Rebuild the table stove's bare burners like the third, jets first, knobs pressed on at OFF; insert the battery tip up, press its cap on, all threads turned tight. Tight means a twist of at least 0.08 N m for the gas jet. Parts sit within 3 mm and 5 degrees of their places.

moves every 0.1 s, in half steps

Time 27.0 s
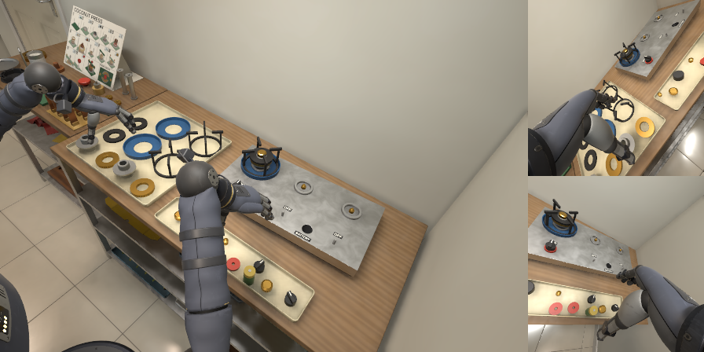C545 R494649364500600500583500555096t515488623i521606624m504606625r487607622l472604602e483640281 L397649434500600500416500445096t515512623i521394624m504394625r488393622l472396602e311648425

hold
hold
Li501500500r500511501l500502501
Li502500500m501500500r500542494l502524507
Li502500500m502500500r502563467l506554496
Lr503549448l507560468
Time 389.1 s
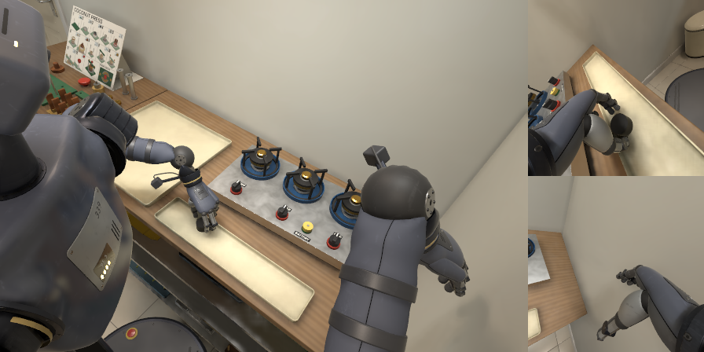C545 R562609313500600500600500506096t515488623i521606624m504606625r487607622l472604602e511601246 L463709404499600500430500571055t515488624i524418626m507419625r490460566l479461560e372642422

hold
L500500500
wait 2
L500500500
Lt500495500i500505500m500505500
hold
Lt500495500i500505500m500505500
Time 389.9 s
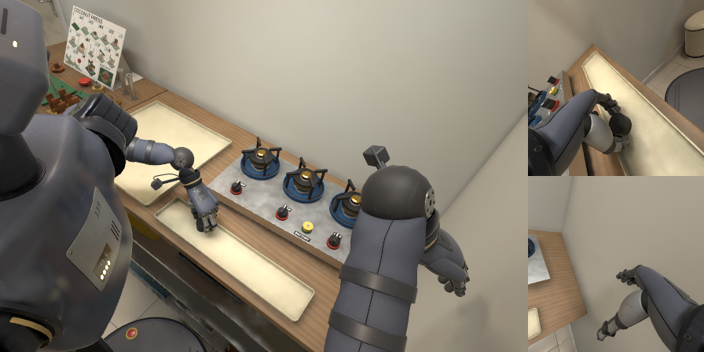C545 R562609313500600500600500506096t515488623i521606624m504606625r487607622l472604602e511601246 L463709404500600500430500571048t515485624i524422626m507422625r490460566l479461560e372642422

Lt500496500i500506500m500505500
Lt500496500i500506500m500505500
Lt500496500i500506500m500505500
Lt500501500i500506500m500501500
Lt500499500i500502500m500501500
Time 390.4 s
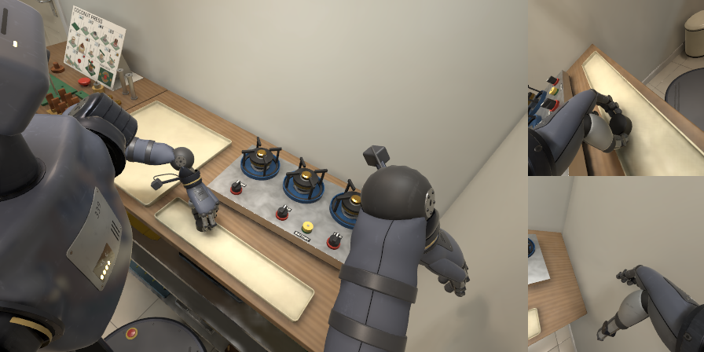C545 R562609313500600500600500506096t515488623i521606624m504606625r487607622l472604602e511601246 L463709404500600500430500571039t515482625i524429626m507428626r490460566l479461560e372642422

Lt500488498i499505498m500505498r500500499l500500499
Lt502476494i498509497m499510496r500500497l500500497
Lt502478495m499510497l501500497
Lt502479495i499511498m500510497r500500497
Lt501479495m500511497r500500497l501499498
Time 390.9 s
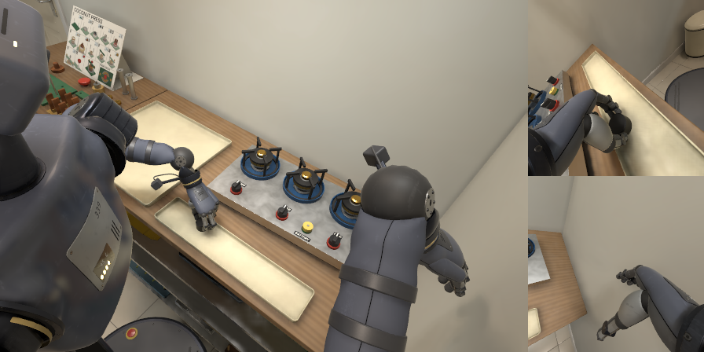C545 R562609313500600500600500506096t515488623i521606624m504606625r487607622l472604602e511601246 L463709404500600500430500571036t516480624i524430625m506429625r490460563l479461557e372642422

Lt501478495l500500498
Li498512497r500500497l500500498
Lt501477494l500500498
Lt502476494m500511496r500499497l500499498
L500488500t502475494i498512497m500512496l500499498
L500464500l500499498
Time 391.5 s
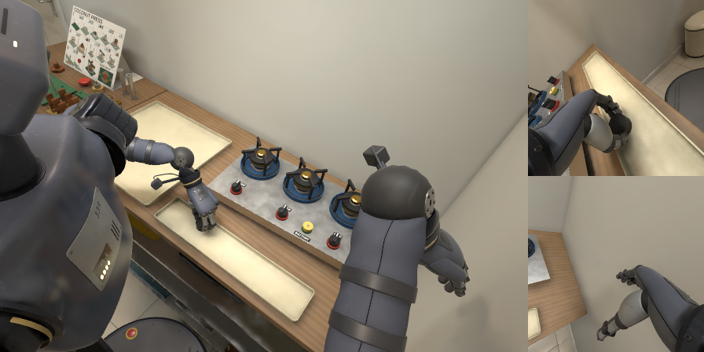C545 R562609313500600500600500506096t515488623i521606624m504606625r487607622l472604602e511601246 L463708404500600500430500571035t515480624i524430626m506429625r490460558l478460553e372642422

L508438499500498500500t502474493i498513496r500499499
L526418500500496500500m500513496l500499499
L551416499500494500500
L578426497500492500500t502473493i499514497r500499499
L596442496500488500500t502471491i498514496m499514495
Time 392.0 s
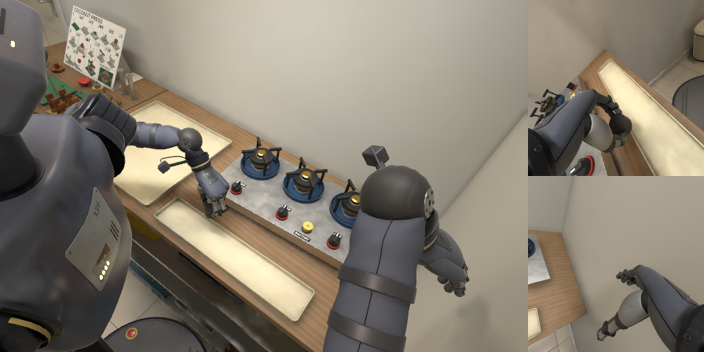C545 R562609312500600500600500506096t515488623i521606624m504606625r487607622l472604602e511601246 L474688404500600500427500568035t515480624i524431625m506429625r490458557l478458551e380640431

L605456495500488500500i498514496r500499499e606524549
L606464493500488500500r499499499
L609470490500488500500
L611476490498488499500
L614480489498486499500e618522505
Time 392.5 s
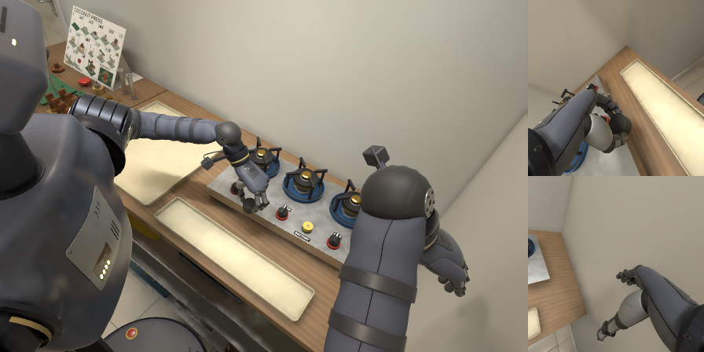C545 R562609313500600500600500506096t515488623i521606624m504606625r487607622l472604602e511600246 L504679402499600500419499559035t515479624i524430625m505429625r489457556l478458551e412644442

L614488489498486499500e615532485
L614494487498488499500e612534473
L613502484500488497500e606532461
L613512484500486497500e599528453
L599526486498488499500e583524451
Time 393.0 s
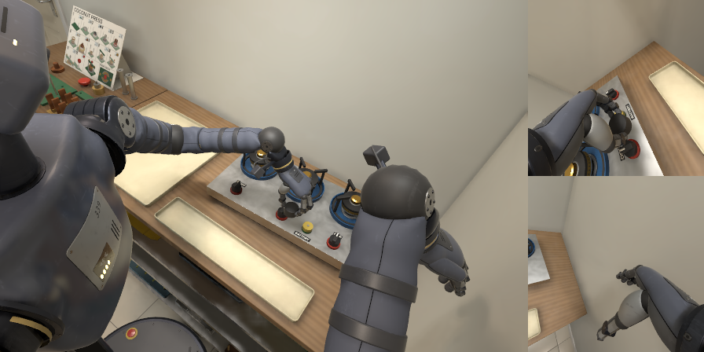C545 R562609313500600500600500506096t515488623i521606624m504606625r487607622l472604602e511600246 L535678398499600499412499548035t515479624i524430625m505429625r489457556l478458551e443652434

L578540487500490500500
L550546491501492498500
L522542494
L504530498
L498514499
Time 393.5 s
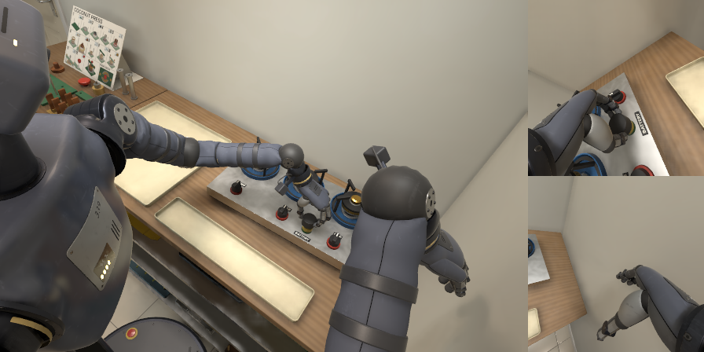C545 R562609312500600500600500506096t515488623i521606624m504606625r487607622l472604602e511600246 L547688397499600500410499543035t515479624i524430625m505429625r489457556l478458551e451656427

hold
hold
hold
hold
hold
L501500498
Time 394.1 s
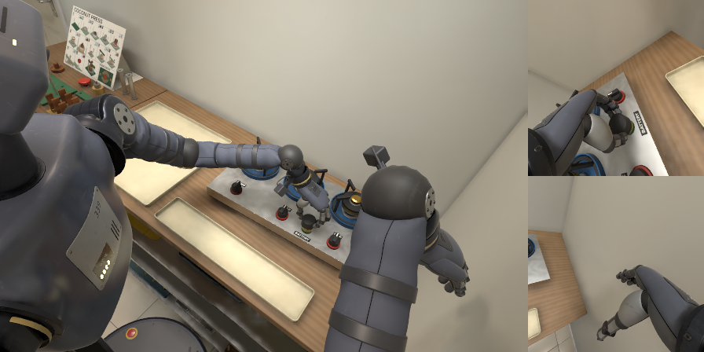C545 R562609313500600500600500506096t515488623i521606624m504606625r487607622l472604602e511600246 L547689397499600500410500543035t515479624i524430625m505429625r489457556l478458551e451656427

L504502498
L504506498
L501512498
L500522500
L499530502
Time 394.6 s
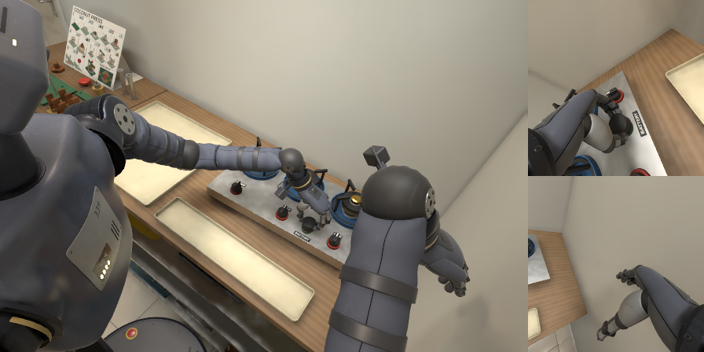C545 R562609313500600500600500506096t515488623i521606624m504606625r487607622l472604602e511600246 L548692396499600500410500543035t515479624i524430625m505429625r489457556l478458551e451657426

L497526500
L500512500
L500504500
Lt501472492i498515496m501514495
hold
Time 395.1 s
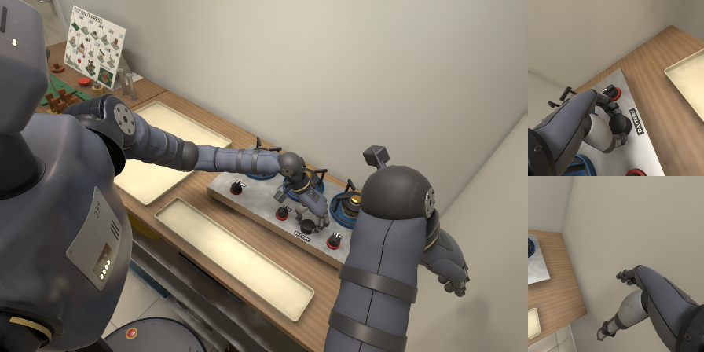C545 R562609313500600500600500506096t515488623i521606624m504606625r487607622l472604602e511600246 L548695397499600500410500543035t515480624i524430625m506429625r489457556l478458551e450657425

hold
Lt501485497i499507498m500507498
Lt501500500i499500500m499500500
Lt501501500i500498500m499499500
Lt500502500i500497500m499498500
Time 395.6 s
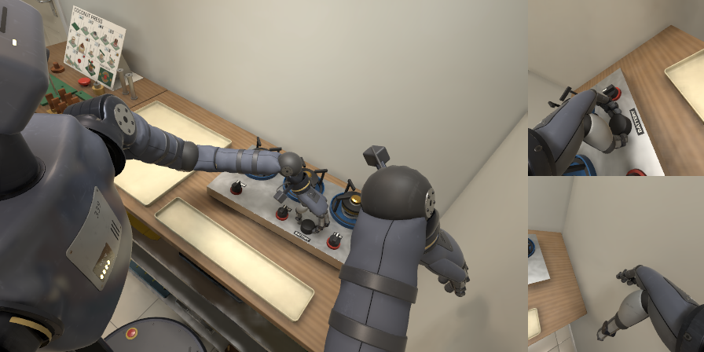C545 R562609313500600500600500506096t515488623i521606624m504606625r487607622l472604602e511600246 L548695396499600500410500543039t515482624i524428625m506427625r489457556l478458551e450657425

Lt500503500i500497500m500496500
Lt500506500i500492500m500492500r500501502l500501501
Lm501494500r500502506l500500503
Lt500503500r500501504l500501504
Ll502503504
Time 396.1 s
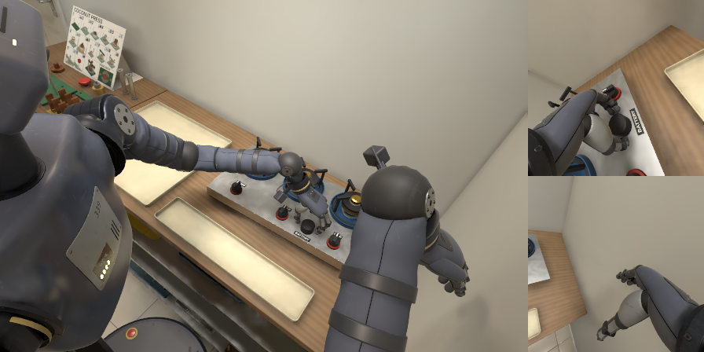C545 R562609313500600500600500506096t515488623i521606624m504606625r487607622l472604602e511600246 L548695396499600500410500543053t515488624i524420625m506420625r490459560l478459554e450657425

Lt500499500r501502503l501502505
L500492500r501502504
L500478500
L500472500r500500502l500500501
L498474499
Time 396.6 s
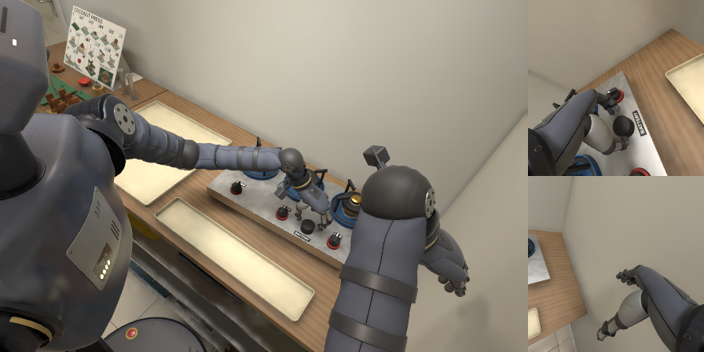C545 R562609313500600500600500506096t515488623i521606624m504606625r487607622l472604602e511600246 L548691396499600500410500543052t515487624i524420625m506420625r490461565l478461559e451657426

L498482499r500499501
L500492500r500499501l501500501
hold
hold
hold
Lt500491500i500508500m500508500
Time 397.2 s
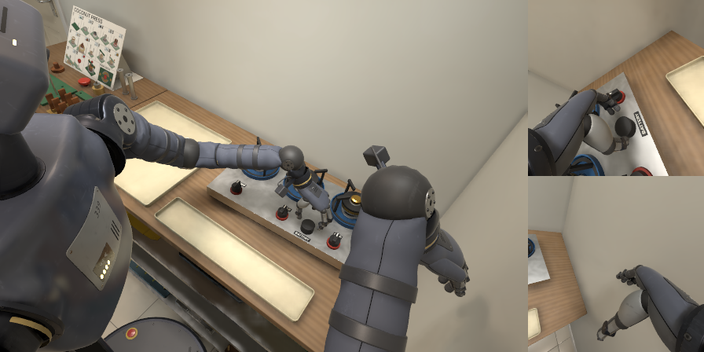C545 R562609313500600500600500506096t515488623i521606624m504606625r487607622l472604602e511600246 L548689396499600500410499543051t515486624i524421625m506420625r490460566l479461560e451656426

Lt500488500i500512500m500512500
Lt500492500i500508500m500508500
Lt501493499i500503499m500503499l500500499
Lt500499500i500502500m500503500l500500499
Lt501496499i500503499m500503499
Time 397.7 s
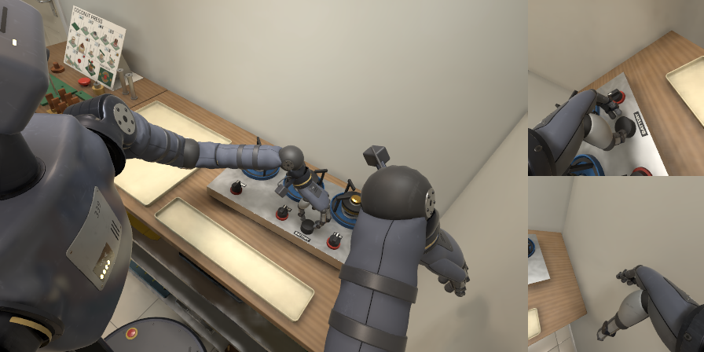C545 R562609313500600500600500506096t515488623i521606624m504606625r487607622l472604602e511600246 L548689396499600500410500543029t515475624i524431625m506432625r490460566l479461559e451656426

Lt501486497i499508499m500508498r500500498l500500498
Lt500497500i500501500m500501500r499500500l500500501
Lt501490498i499505499m500505499r500500499l500500499
Lt499507502i500497501m500497502r500500501l500500501
Lm500497501r500500501
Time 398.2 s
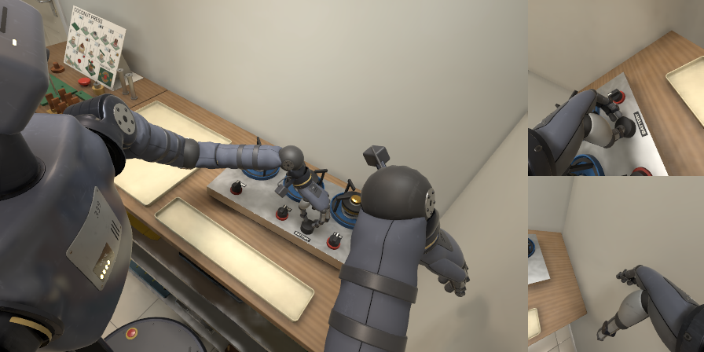C545 R562609313500600500600500506096t515488623i521606624m504606625r487607622l472604602e511600246 L548689396499600500410500543019t515468624i523435625m507435625r490460565l479461559e451656426

Li501496501
L504500498
L514500495
L520502493
L520502493
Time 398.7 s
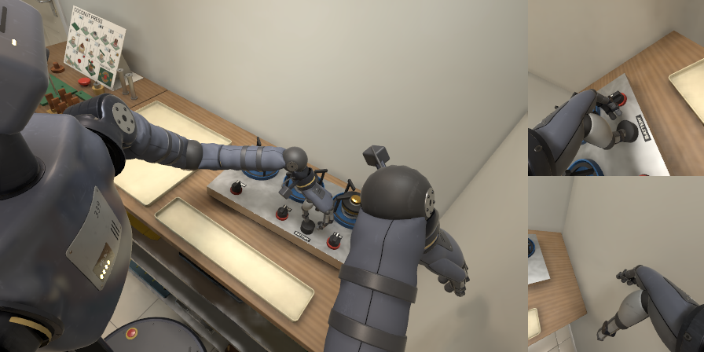C545 R562609313500600500600500506096t515488623i521606624m504606625r487607622l472604602e511600246 L551690395499600500410499543026t515473625i524433625m507433625r490460566l479461559e454656425

L515500494500500497500
hold
L498500499500500500500
L497500500
hold
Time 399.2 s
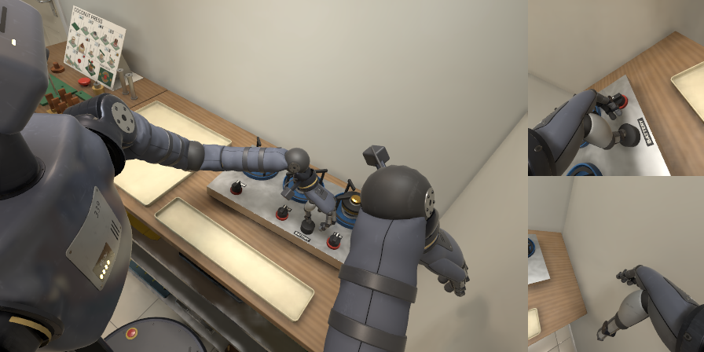C545 R562609313500600500600500506096t515488623i521606624m504606625r487607622l472604602e511600246 L552690395500600499410500543026t515473625i524433625m507433625r490460566l479461559e455656424

L500504500
L500512500
L500520500
L500522500
L497526500
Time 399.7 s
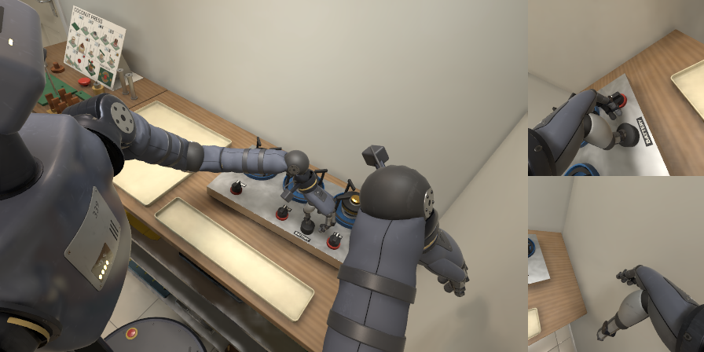C545 R562609312500600500600500506096t515488623i521606624m504606625r487607622l472604602e511600246 L552692395500600499410501543027t515474624i524433625m507433625r490460566l479461559e455656423

L499534502
L500536500
L500538500
Lt501500500
hold
hold
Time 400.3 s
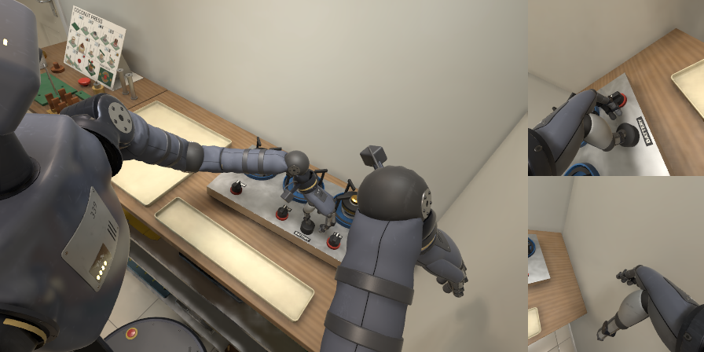C545 R561609312500600500600500506096t515488623i521606624m504606625r487607622l472604602e511601246 L552692395500600500410500543027t515474624i524433625m507433625r490460566l479461559e456656423

L498514499t501509501i500491500m500490500
L498490499t501520501i500483500m500483500
L500448500t501524501
L493410500500498497500t500513500
L468400496500488497500t499501500
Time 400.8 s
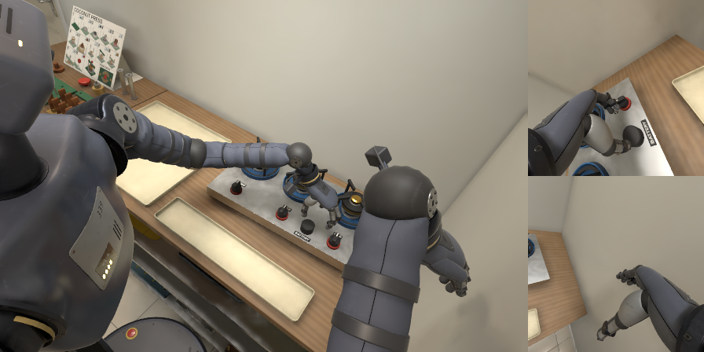C545 R563609313500600500600500506096t515488623i521606624m504606625r487607622l472604602e511600246 L552685395499600500410500543062t515494625i524417625m507417625r490460566l479461559e457654426

L445408490500478500500t500496500
L429422488500472500500
L423430489500468500500t500498500
L419434488499466502500e476502512
L417436487499466502500e486502505
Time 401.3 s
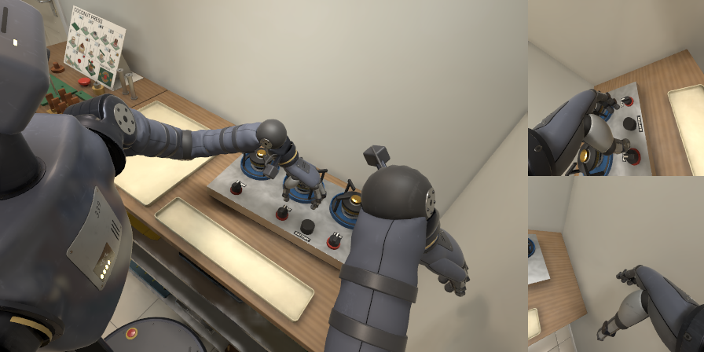C545 R562609313500600500600500506096t515488623i521606624m504606625r487607622l472604602e511601246 L533660392501600499401501517060t515491625i524416625m507416625r490460566l479461559e449652431

L427442487500468503500e496498505
L440452489500474503500e506492505
L458466493500482503500e506482515
L472478496502488501500e504474521
L486488499e503482515
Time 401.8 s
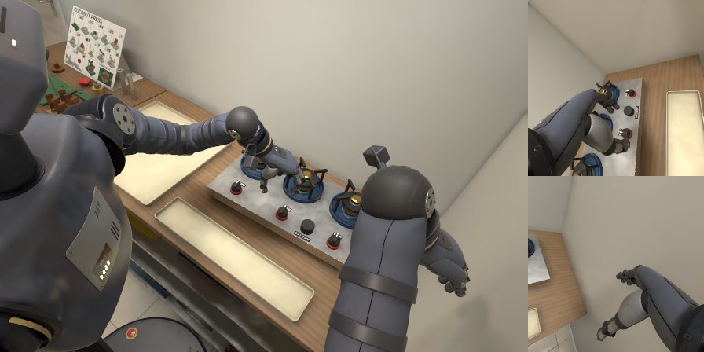C545 R562609312500600500600500506096t515488623i521606624m504606625r487607622l472604602e511600246 L518648390501600500400501495060t515491625i524416625m507416625r490460566l479461559e449649435

L496498499499498502500e501494506
hold
L500500500
hold
hold
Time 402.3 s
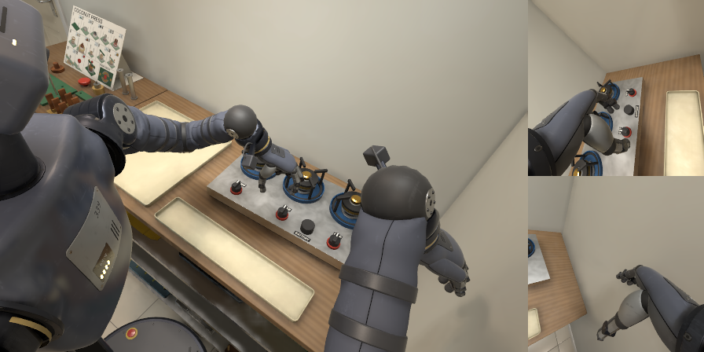C545 R562609312500600500600500506096t515488623i521606624m504606625r487607622l472604602e511600246 L517648389500600500400500494060t515491625i524416625m507416625r490460566l479461559e449648435

L500500500
hold
hold
hold
hold
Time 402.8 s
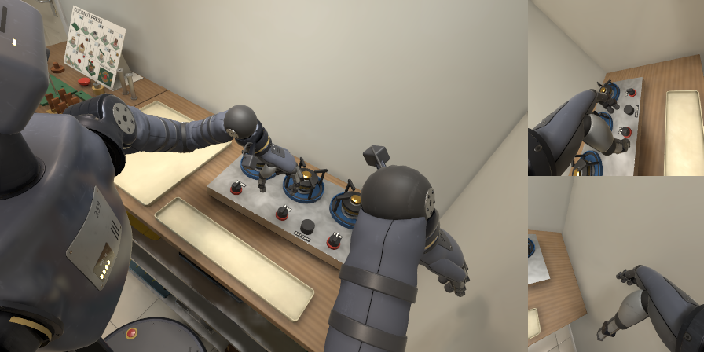C545 R562609313500600500600500506096t515488623i521606624m504606625r487607622l472604602e511600246 L517648390500600500400500494060t515491625i524416625m507416625r490460566l479461559e449648435

done
